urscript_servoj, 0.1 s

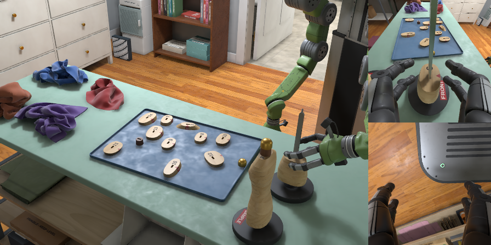R joints -6 -55 45 65 164 63 79, 179 -181 437, 0 0 -100, 0 100 0, 126, tips 18 -74 147, 18 74 147, -18 74 147, -18 -74 147. L joints 41 35 39 28 121 -146 61, 609 381 915, 33 -80 -50, -92 -39 0, 57, tips 18 37 147, 18 -37 147, -18 -36 147, -18 36 147. Torso joints 577. Base. Camera 1377 1077 1627, -42 -74 -52, -87 50 -1
servoj([-0.1117, -0.9644, 0.7825, 1.1266, 2.8546, 1.0947, 1.3817]) # right
rq_move(0) # right
set_thumb([0.018, -0.074, 0.147]) # right
set_index([0.018, 0.074, 0.147]) # right
set_middle([-0.018, 0.074, 0.147]) # right
set_ring([-0.018, -0.074, 0.147]) # right
servoj([0.7110, 0.6176, 0.6854, 0.4956, 2.1108, -2.5450, 1.0585]) # left
rq_move(139) # left
set_thumb([0.018, 0.037, 0.147]) # left
set_index([0.018, -0.037, 0.147]) # left
set_middle([-0.018, -0.036, 0.147]) # left
set_ring([-0.018, 0.036, 0.147]) # left
set_torso([0.577])
set_base([0.000, 0.000, 0.0000])

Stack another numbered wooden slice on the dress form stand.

servoj([-0.1123, -0.9651, 0.7824, 1.1273, 2.8547, 1.0939, 1.3827]) # right
servoj([0.7602, 0.6265, 0.7458, 0.4318, 2.1723, -2.6158, 1.1066]) # left
rq_move(140) # left
set_index([0.018, -0.036, 0.147]) # left
set_middle([-0.018, -0.037, 0.147]) # left
set_base([0.000, 0.000, -0.0002])
